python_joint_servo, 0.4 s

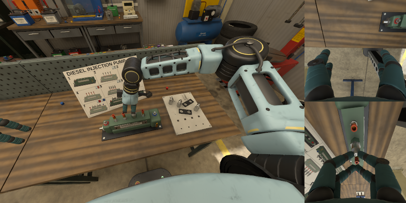R joints 103 20 -103 101 103 -65 -97, 427 36 181, 2 24 -97, -100 9 0, 6, tips 18 -10 130, 19 12 130, -19 5 129, -19 -5 129. L joints 119 97 -90 124 -76 116 -59, 315 398 306, 0 0 -100, 0 -100 0, 112, tips 19 66 131, 19 -66 131, -19 -66 131, -19 66 131. Torso joints 783. Base. Head -13 52. Camera 127 -15 597, 60 -14 -78, -22 -98 0
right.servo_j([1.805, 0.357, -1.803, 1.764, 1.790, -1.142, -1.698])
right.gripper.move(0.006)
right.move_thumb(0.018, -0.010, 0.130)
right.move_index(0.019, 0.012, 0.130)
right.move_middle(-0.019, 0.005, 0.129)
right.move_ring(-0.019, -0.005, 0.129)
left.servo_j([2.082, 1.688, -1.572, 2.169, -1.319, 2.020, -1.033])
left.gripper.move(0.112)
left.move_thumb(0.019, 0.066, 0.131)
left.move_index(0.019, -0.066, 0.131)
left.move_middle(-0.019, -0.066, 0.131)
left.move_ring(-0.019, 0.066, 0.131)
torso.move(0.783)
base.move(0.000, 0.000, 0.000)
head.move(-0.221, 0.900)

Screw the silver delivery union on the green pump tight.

right.servo_j([1.954, 0.266, -1.925, 1.831, 1.645, -1.129, -0.447])
right.gripper.move(0.000)
right.move_thumb(0.019, 0.005, 0.123)
right.move_index(0.019, -0.011, 0.118)
right.move_middle(-0.019, -0.012, 0.120)
right.move_ring(-0.019, 0.011, 0.119)
left.servo_j([2.082, 1.690, -1.571, 2.169, -1.319, 2.020, -1.034])
